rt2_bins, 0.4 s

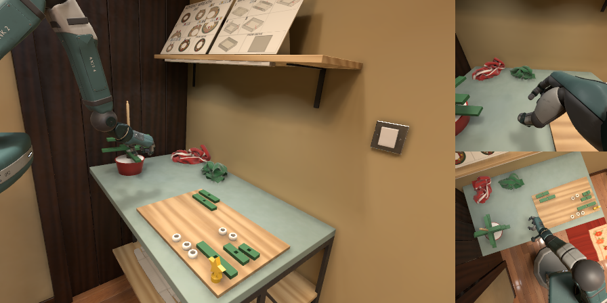R 448 327 189, 2 58 -81, 100 -3 0, 22, tips 15 21 125, 15 73 125, 7 43 74. Base. Camera 413 -659 520, 35 88 -30, 93 -35 8

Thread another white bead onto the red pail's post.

0 142 46 99 119 129 91 196 128 128 128 128 128 128 128 128 128 128 128 128
